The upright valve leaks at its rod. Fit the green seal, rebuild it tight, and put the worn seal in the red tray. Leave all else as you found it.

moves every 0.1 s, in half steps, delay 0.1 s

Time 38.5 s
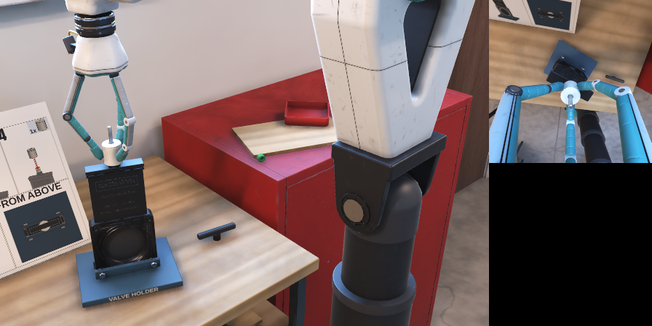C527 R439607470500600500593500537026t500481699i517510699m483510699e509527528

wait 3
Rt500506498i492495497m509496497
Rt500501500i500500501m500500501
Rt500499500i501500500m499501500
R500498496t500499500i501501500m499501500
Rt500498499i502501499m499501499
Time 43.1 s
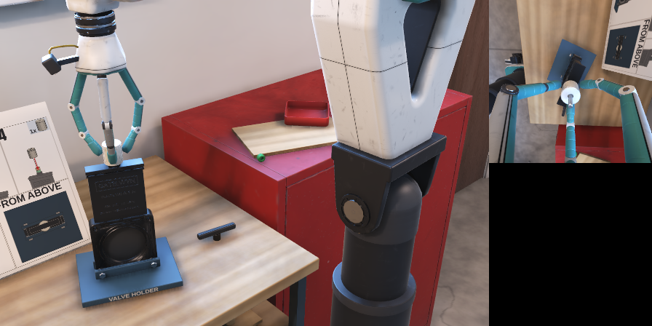C527 R439607470500600500478500598036t500475699i521513699m479512699e510536528

Rt500504500i496498500m504498500
Rt500504500i496498500m504497500
Rt500499501i499500500m501499500
Rt500503499i494496498m507496498
Rt500509497i488493495m512493495
Rt500512496i484491494m516491494
Rm515491494
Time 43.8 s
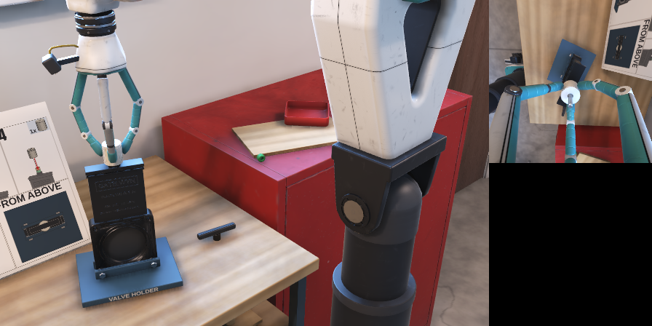C527 R439607470500600500478500598027t500480699i518510699m483510699e510536528

R500498496502494501500
R500498496500456500500
R500498496500412500500
R499498497500376500500e499482502
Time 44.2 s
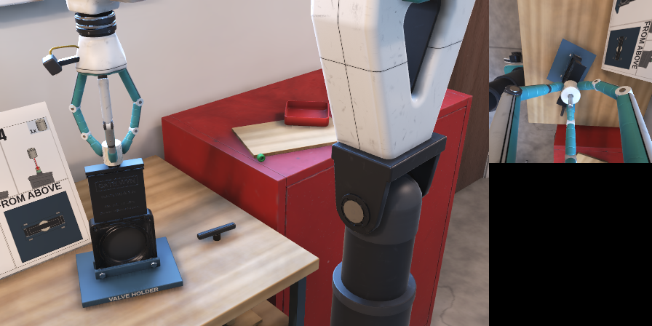C527 R439607470500600500473500596026t500480699i517510699m483510699e510536528

R501496498500360500500
R501496498500356500500
R502498496500354500500i487490495m517493494
R501498498500354500500
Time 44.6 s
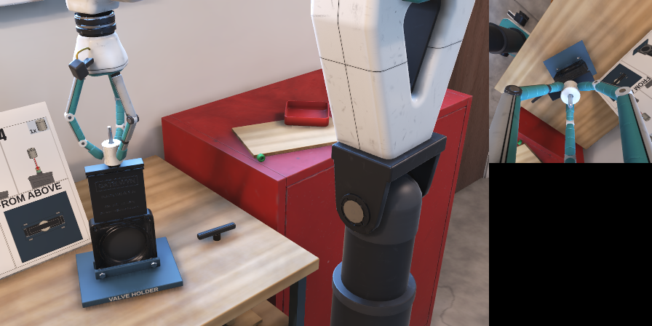C527 R439607470500600500411500546026t500480699i516511699m482509699e509533528

R501498498500354500500
R499498497500354500500e501484503
R499498497500354500500
R499496497500354500500
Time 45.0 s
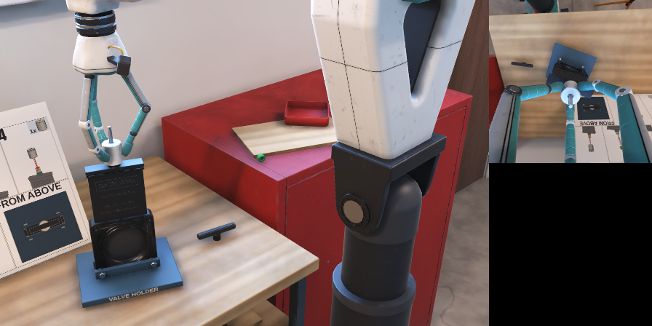C527 R439607470500600500403500476026t500480698i517510699m483510699e510533528

R500498496500354500500
R500498496500354500500
R502498496500352500500e498488499
R502498496500352500500
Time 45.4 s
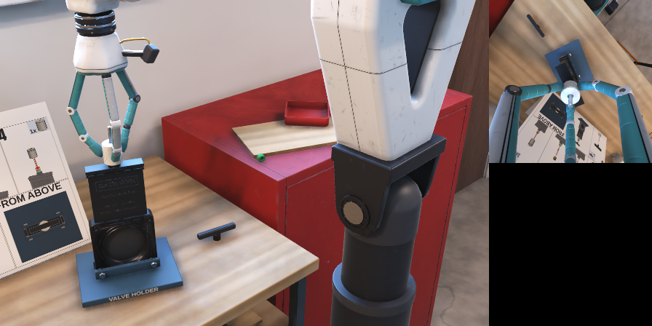C527 R439607470500600500451500413026t500480699i517510699m483510699e509531528

R500498496500352500500
R500498496500354500500
R499498497500354500500
R501498498499354502500e500494500
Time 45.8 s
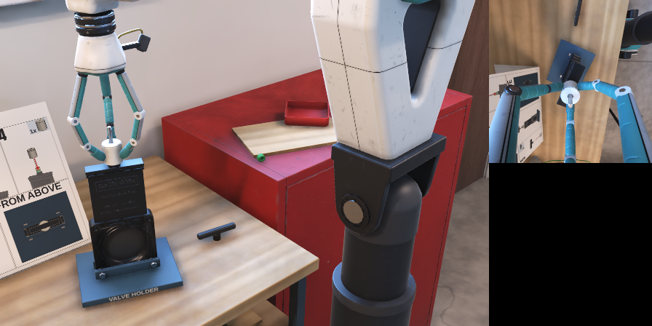C527 R439607470500600500530500405026t500480699i517510699m483509699e509529528

R501498498499354502500
R502498496499354502500
R500498496502354501500
R500498496502354501500i487490495m516494495
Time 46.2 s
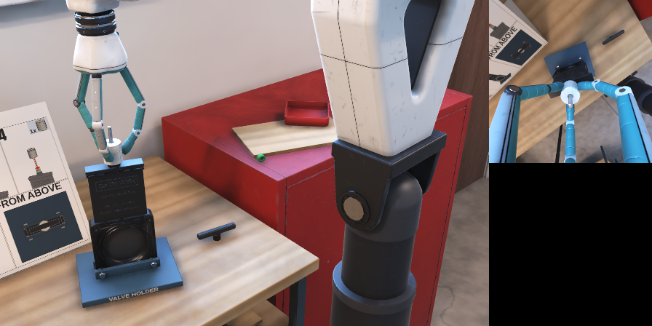C527 R439607470500600499590500457026t500480699i517510699m483510699e509528528

R500498496502360501500
R499498497500398500500
hold
hold
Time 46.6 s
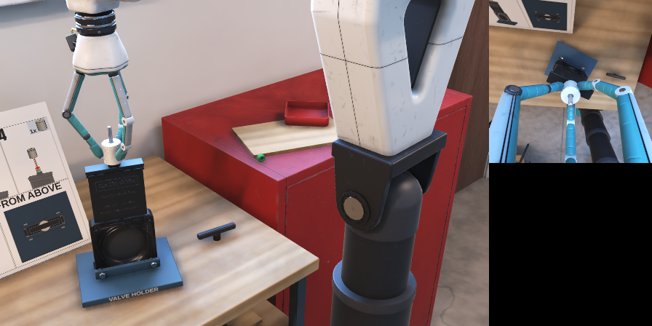C527 R439607470500600500594500535026t500480699i517510699m483510699e509528528

R502498496500494500500
hold
hold
Rt500505499i493495498m508496498
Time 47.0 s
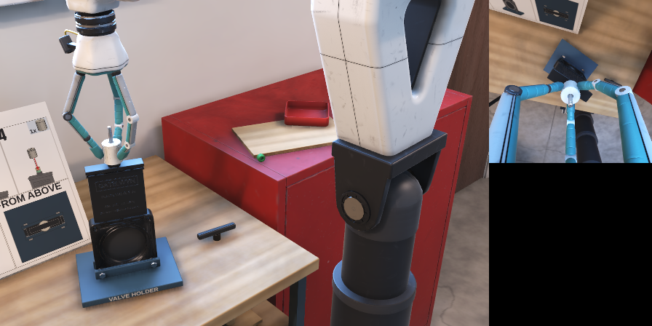C527 R439607470500600500592500540026t500480699i517509699m483510699e509528528

Rt500501500i499500500m499500500
R499498497t500499500i501501500m499501500
Rt500499500i501501500m499501500
Rt500498500i501501500m499501500
Rt500497500i502501500m498501500
Rt500498500
Ri502501500m498501500
Rt500499500m498501500
Ri501501500
R502498496500524500500
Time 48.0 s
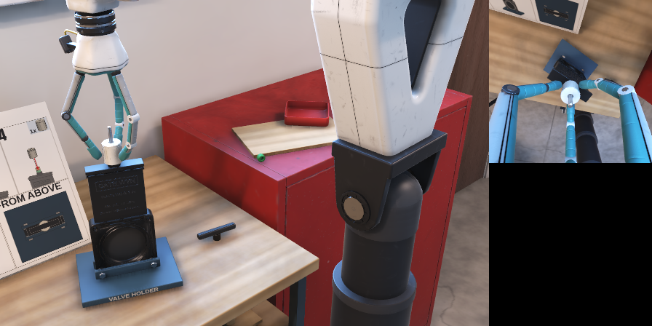C527 R439607470500600500592500540037t500475699i521512699m479513699e509528528

R502498496500568500500t500499500
R502498496500608500500i501500500
R499498497500634500500
R499498497500642500500e500504500
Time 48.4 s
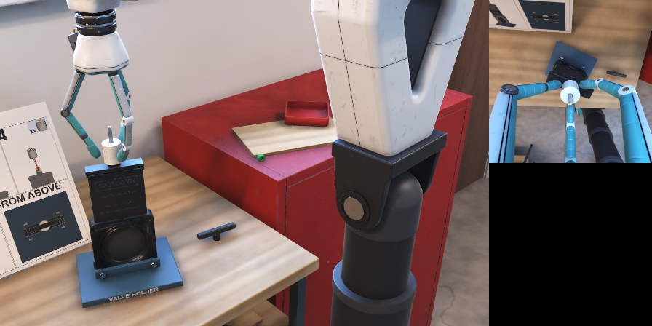C527 R439607470500600500599500512038t500474699i522513699m478513699e509529528

R499498497500646500500
R499498497501646498500
R499498497501646498500
R499500497501646498500
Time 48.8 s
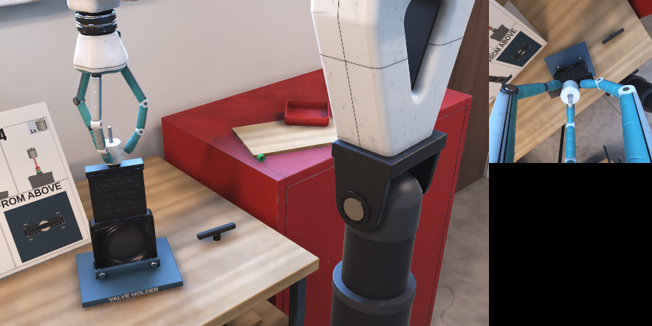C527 R439607470500600500578500437039t500474699i523513699m478513699e510530528

R500500496500646500500
R500500496500646500500
R502498496500646500500e502508501
R501498498500646500500
